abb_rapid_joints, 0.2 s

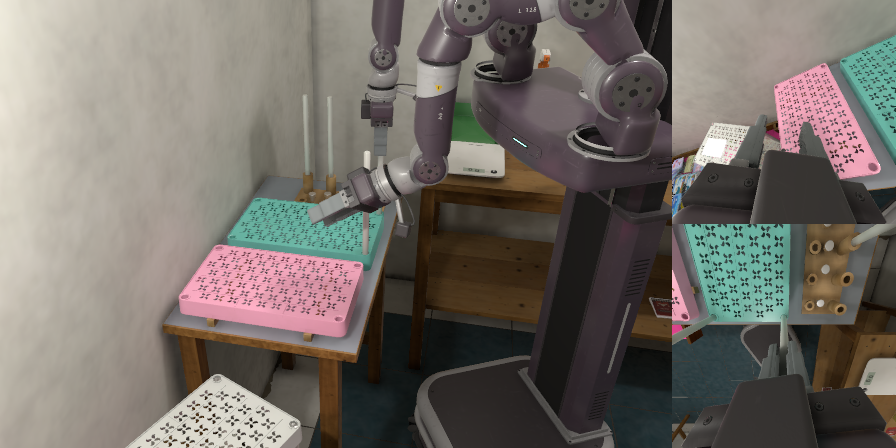R joints 17 18 40 118 1 4 -1, 306 -266 216, 0 0 -100, -29 -96 0, 12. L joints -20 34 49 96 0 -57 -40, 515 22 230, 80 -29 -53, -58 -60 -55, 46. Torso joints 798. Base. Camera 738 990 819, -21 -83 -52, -97 25 -1
T_ROB_R: MoveAbsJ [17.3,17.6,39.9,118.2,0.9,4.0,-1.2], vmax, fine, tool0;
T_ROB_R: g_MoveTo 12.4;
T_ROB_L: MoveAbsJ [-20.2,33.9,48.7,95.9,0.3,-56.7,-40.0], vmax, fine, tool0;
T_ROB_L: g_MoveTo 45.8;
Set_torso [797.6];
Set_base [0.0,0.0,0.0];

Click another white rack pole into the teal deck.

T_ROB_R: MoveAbsJ [17.4,17.0,40.1,118.4,1.6,4.2,-2.1], vmax, fine, tool0;
T_ROB_R: g_MoveTo 0.0;
T_ROB_L: MoveAbsJ [-20.2,33.8,48.7,96.0,0.4,-56.7,-40.0], vmax, fine, tool0;
